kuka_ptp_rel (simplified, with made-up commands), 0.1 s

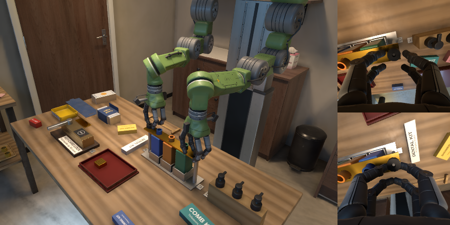R joints -17 -2 83 15 39 -117 159, 533 -63 969, 0 -1 -100, -23 -97 0, 20, tips 16 -18 146, 18 19 146, -18 5 141, -18 -5 141. L joints -2 4 70 25 43 -123 -59, 570 183 971, 0 0 -100, 23 97 0, 36, tips 19 26 147, 18 -26 146, -18 -26 147, -18 26 146. Torso joints 802. Base. Camera 1131 598 1496, -63 -62 -47, -71 71 3

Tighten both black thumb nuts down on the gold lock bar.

R: PTP_REL {A1 -0.23, A2 -0.58, A3 0.48, A4 0.01, A5 0.04, A6 -0.29, A7 0.08}
R: GRIP(5.5)
L: PTP_REL {A1 0.02, A2 -0.06, A3 0.05, A4 0.03, A5 0.02, A6 -0.02, A7 -0.01}
L: GRIP(35.7)
